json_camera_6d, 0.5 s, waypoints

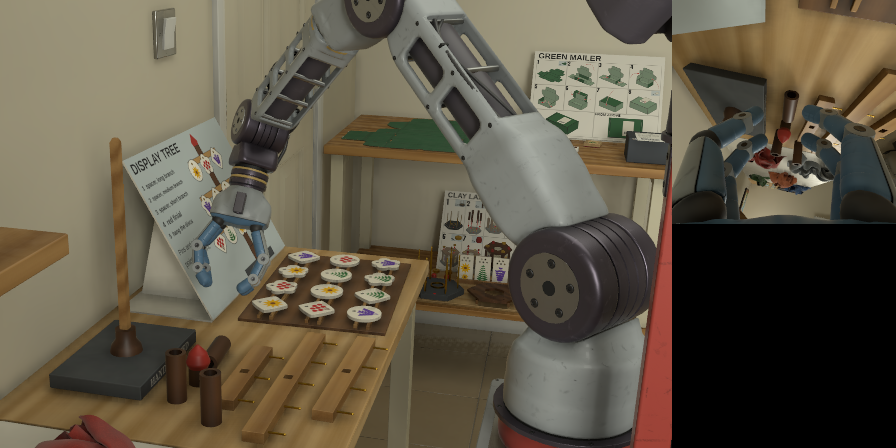R -171 89 1398, -21 97 -15, 98 21 -2, 42, tips 18 -30 146, 18 28 146, -18 28 146, -18 -28 146. Base. Camera 614, 2 -95 -30
{"arm": {"position": [-0.171, 0.089, 1.398], "rotation": [-0.016, 0.152, 0.988, 0.979, 0.205, -0.016], "gripper": 0.042, "thumb": [0.018, -0.030, 0.146], "index": [0.018, 0.028, 0.146], "middle": [-0.018, 0.028, 0.146], "ring": [-0.018, -0.028, 0.146]}, "base": [0.000, 0.000, 0.000]}

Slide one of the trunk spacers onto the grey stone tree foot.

{"arm": {"position": [-0.174, 0.096, 1.381], "rotation": [0.087, -0.037, 0.996, 0.874, 0.482, -0.059], "gripper": 0.044, "thumb": [0.018, -0.030, 0.147], "index": [0.018, 0.030, 0.147], "middle": [-0.018, 0.030, 0.147], "ring": [-0.018, -0.030, 0.147]}, "base": [0.000, 0.000, 0.000]}
